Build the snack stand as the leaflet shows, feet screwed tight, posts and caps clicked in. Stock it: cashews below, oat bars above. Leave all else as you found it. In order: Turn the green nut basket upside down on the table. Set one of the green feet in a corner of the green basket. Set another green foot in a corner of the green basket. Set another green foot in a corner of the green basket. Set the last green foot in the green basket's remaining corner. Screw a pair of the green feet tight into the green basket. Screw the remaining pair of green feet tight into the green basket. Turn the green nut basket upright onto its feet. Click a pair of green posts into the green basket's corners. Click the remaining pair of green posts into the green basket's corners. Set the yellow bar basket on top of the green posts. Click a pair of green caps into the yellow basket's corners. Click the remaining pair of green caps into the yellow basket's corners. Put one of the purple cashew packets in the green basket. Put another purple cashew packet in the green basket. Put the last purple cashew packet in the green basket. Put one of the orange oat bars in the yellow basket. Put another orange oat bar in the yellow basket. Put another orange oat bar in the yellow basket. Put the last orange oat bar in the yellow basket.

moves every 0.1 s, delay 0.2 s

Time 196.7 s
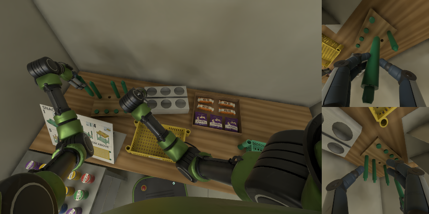C559 R460674359462587533434500425050t500466646i512533647m488533646e530655272 L390661379529594518448499586017t500515643i512481646m488481646e419643283

hold
R502500498
Lt500465478
hold
R501499499
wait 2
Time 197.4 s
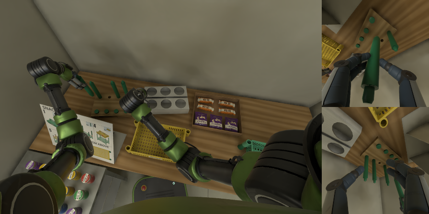C559 R461674359462587533434500425050t500466646i512533647m488533646e531655272 L390661379529594518448499586017t500515643i512482646m488481646e419643283

R501501499 L501501499
R501506499e499507501 L501506499e500506502
R501515499e499515501 L502514499e500514502
R501524499e499523501 L502523499e500522501
R501531499e500527500 L501530499e500527500
R501532499e500528500 L501532499e500528500
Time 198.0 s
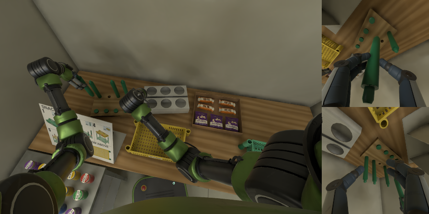C559 R460675359462587533434500425050t500466646i512533647m488533646e531655272 L390661379529594518448499586017t500515643i512482646m488481646e419643283

R502530499e500528500 L501530499e500528501
R502528499e500528501 L501528499e500527501
R502527499e499528501 L501526499e500527502
R501527499e499528501 L501526499e500527502
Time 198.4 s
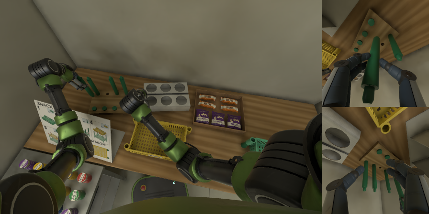C559 R461676359462587533434500425050t500466646i512533647m488533646e531655272 L390663379529594518448499586017t500515643i512482646m488481646e420643282

R501527499e499528501 L501526499e500527502
R501526499e499527502 L501525499e500527502
R501522499e498527502 L502521499e499526503
R501514499e498521503 L502514499e499520503
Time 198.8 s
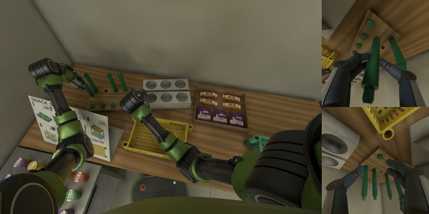C559 R461676359462587533434500425050t500466646i512533647m488533646e531655272 L390663379529594518448499586017t500515643i512482646m488481646e420643282

hold
Lt500465479i500533482m500534482
L501500499
hold
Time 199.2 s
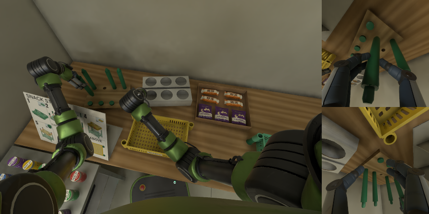C559 R461674358462587533434500425050t500466646i512533647m488533646e531655272 L390661379529594518448499586017t500515643i512482646m488481646e419643283

hold
R497494510
R492487522
R486477538
R482471549
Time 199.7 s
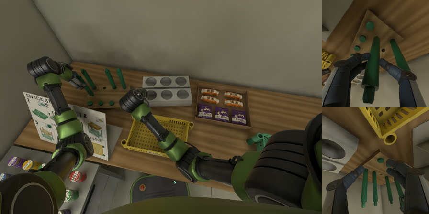C559 R460673360462587533434500425050t500466646i512533647m488533646e529654275 L390661379529594518448499586017t500515643i512482645m488481646e419643283

R479466556
R477464559
R477463560
R478466557
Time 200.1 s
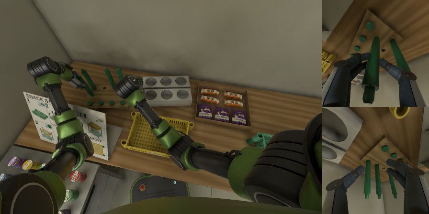C559 R454665375462587532434500425050t500466646i512533647m488533646e518645288 L390661379529594518448499586017t500515643i512482645m488481646e419643283

R480483547501500500500
R483502533
R486515521
R490518512
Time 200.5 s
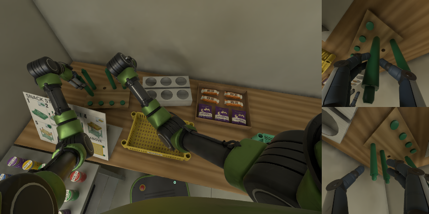C559 R446656393463587532434500425050t500466646i512533647m488533646e510633300 L390661379529594518448499586017t500515643i512482645m488481646e420643283

R494513506
hold
hold
Lt500466480i500534482m500535481
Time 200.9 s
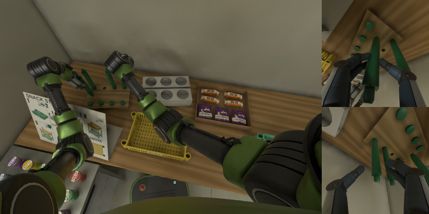C559 R442662397463587533434500425050t500466646i512533647m488533646e508631302 L390661379529594518448499586017t500515643i512482645m488481646e420643283

hold
hold
R499505502
R497512505
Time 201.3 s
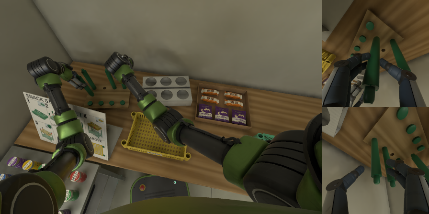C559 R442662397463587533434500425050t500466646i512533647m488533646e508631302 L390661379529594518448499586017t500515643i512482645m488481646e420643283

R494520508
R492524509t500505500i500495500m500496500
R492523508m500495500
R494519506t500505500i500494500
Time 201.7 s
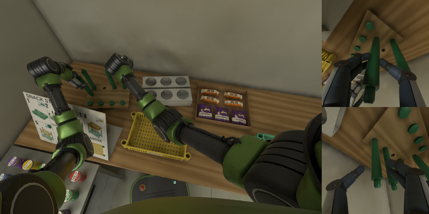C559 R441666399463587533434500425050t500466646i512533647m488533646e507629304 L390661379529594518448499586017t500515643i512482645m488481646e419643283

R496511504t500506500i500494500m500495500
Rt500506500i500494500m500495500
Rt500506500i500494500m500495500
Rt500506500i500494500m500495500
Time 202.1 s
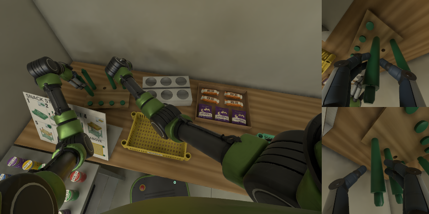C559 R438672402463587533434500425036t500473646i512525647m488527646e505627305 L390661379529594518448499586017t500515643i512482645m488481646e420643283

Rt500506500i500494500m500495500
Rt500506500i500494500m500495500
Rt500501499i500499499m500495500
Rt500500499i500499499m500495500
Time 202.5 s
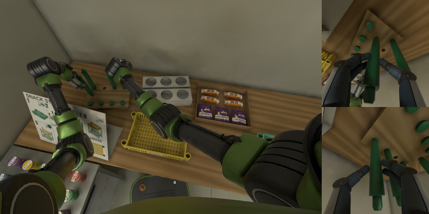C559 R438673402463587533434500425024t500480646i512520647m488521646e505627305 L390661379529594518448499586017t500515643i512482645m488481646e420643283

Rt500510496i500491497m500495498
Rt500528488i500478492m500483493
Rt500534482i500473488m500478489
R501498499t500531483m500477490
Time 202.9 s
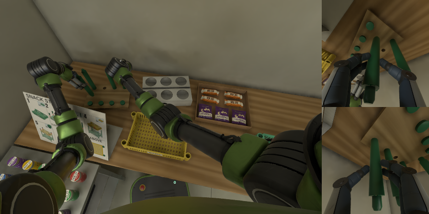C559 R438673402463587533434500425020t500481645i512518647m488518646e505627305 L390661379529594518448499586017t500515643i512482645m488481646e420643283

R501492499
R501484499t500529484
R501473500
R502467499
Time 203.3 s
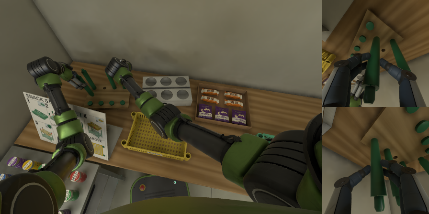C559 R438672402463587533434500425018t500483644i512518646m488518646e505626305 L390661379529594518448499586017t500515643i512482645m488481646e420643283

R502466499
R502472499
R501481499
hold
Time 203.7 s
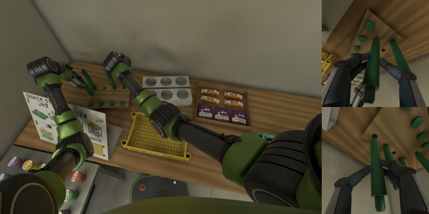C559 R438662402463587533434500425018t500483644i512518647m488518646e505626306 L390661379529594518448499586017t500515643i512482645m488481646e420643283

hold
Lt500466481i500534481
hold
Rt500529485m500476489
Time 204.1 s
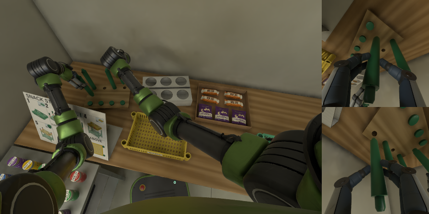C559 R438659402463587533434500425018t500483644i512518647m488518646e504625306 L390661379529594518448499586017t500515643i512482645m488481646e420643283

R509497494500503505500 L509498496500501500500
R521494486501509512500 L524496492500502499500
R539491477501517522500 L544494487500504499500
R557487471502525531500 L562491481500506498500
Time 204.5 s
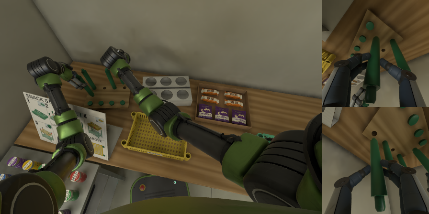C559 R439659401461586533433499426018t500483644i512518647m488518646e507628304 L391661378529594518449500586017t500516644i512483645m488482646e421644282

R570486469503531537500t500532482i500470486m500473487 L574490477500508498500
R578487472503534540500t500535478i500467483m500470484 L580489475500509497500
R581489476503535541500t500538475i500464481m500467482 L582489475500509497500
R583491480503535542500 L582490475500509497500
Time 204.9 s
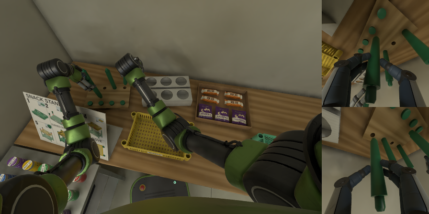C559 R456655393446569548420475446018t500484644i512518647m488518646e523646291 L410658373532593516455500589017t500516644i512483645m488482646e429649276

R584492483503534541500 L582490476500509497500
R585493485503534541500 L583490475500509497500
R584493486503533540500 L582489475500509496500
R584494487502533539500 L582489475500509496500
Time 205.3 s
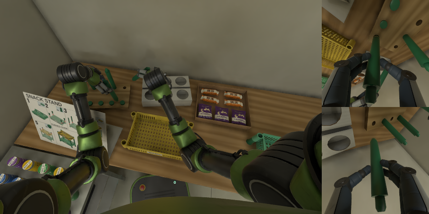C559 R482651388444541571424439475017t500484644i512518646m488518646e540656274 L436655366536592513464501593017t500516644i512483645m488482646e438652271

R583494487502532539500t500534479i500467483m500470484 L582490475500509496500
R582495486501532538500 L582490475500509497500
R582496485501532538500 L582490475500509497500
R581496484501532538500t500530483i500470486m500473487 L582490475500509497500
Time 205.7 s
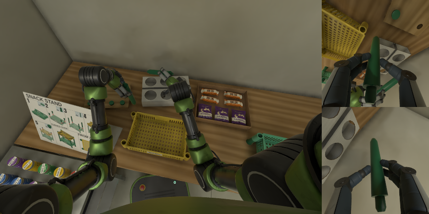C559 R509649385460518590453412497017t500484644i512518646m488518646e550659259 L463652358540591510473502596017t500516644i512483645m488482646e445654267

R581496482500531539500t500527486i500473488m500476489 L582490474500509497500
R580495480500531539500 L581490474500509496500
R580495479500531539500t500528486 L581489475500509496500
R579495477499531538500 L581489475500509496500
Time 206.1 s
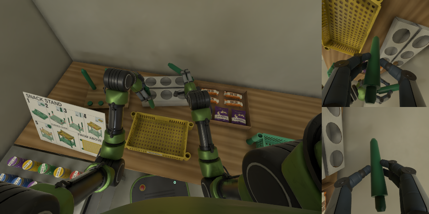C559 R535647381488507599494400507018t500484644i512518647m488518646e553659247 L489649351543590506482502598017t500516644i512483645m488482646e452654266

R578495475499531538500 L581490475500509497500
R578495473498531539500 L582490475500509497500
R577494471498531539500 L582489475501509497500
R576493469498531540500 L582489474501508496500
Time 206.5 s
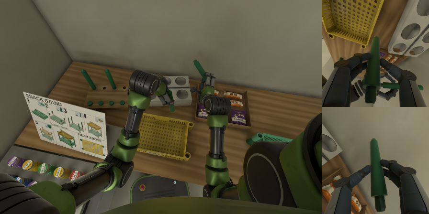C559 R562646374519511598538408502018t500483644i512518647m488518646e551659241 L515646344547588501492503600017t500516644i512483645m488482646e461652268

R575493467497532540500 L581490474500508496500
R574492466497532540500 L581490474500508496500
R574491464496532540500t500531483i500470486m500472486 L581489475500509497500
R573491462496533541500t500535479i500467483m500469483 L581489475501509497500
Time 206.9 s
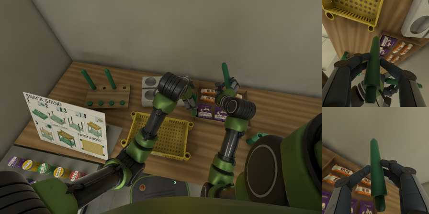C559 R587645365543528586573433486018t500484644i512518647m488518646e549659245 L542643336550587497502502600017t500516644i512483645m488482646e473648269

R573490459496533541500t500538476i500464481m500466481 L581489475501509497500
R572490458495534541500 L581490474501509496500
R571489456495535541500 L581489474500509496500
R571489455494536541500 L581489474500509496500
